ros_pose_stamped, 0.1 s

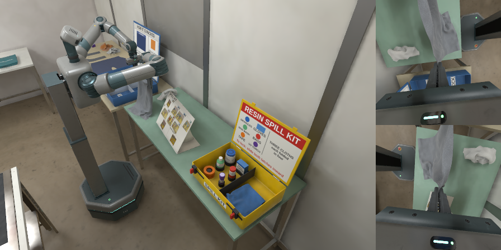R 522 -89 1138, 1 5 -100, 100 -1 1, 3. L 523 153 1143, 0 -5 -100, -100 1 0, 2. Base. Camera -166 -1659 2094, 43 65 -63, 82 -57 -4
right_pose: {position: {x: 0.5224, y: -0.0889, z: 1.1384}, orientation: {x: -0.711, y: -0.703, z: -0.022, w: 0.016}}
right_gripper: {position: 0.0031}
left_pose: {position: {x: 0.5226, y: 0.1526, z: 1.1434}, orientation: {x: 0.704, y: -0.710, z: 0.019, w: 0.015}}
left_gripper: {position: 0.0020}
base: {forward: 0.0000, left: 0.0000, turn_left: 0.000}

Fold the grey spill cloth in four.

right_pose: {position: {x: 0.4924, y: -0.0890, z: 1.1746}, orientation: {x: -0.711, y: -0.703, z: -0.019, w: 0.018}}
right_gripper: {position: 0.0059}
left_pose: {position: {x: 0.4938, y: 0.1531, z: 1.1816}, orientation: {x: 0.704, y: -0.710, z: 0.016, w: 0.017}}
left_gripper: {position: 0.0004}
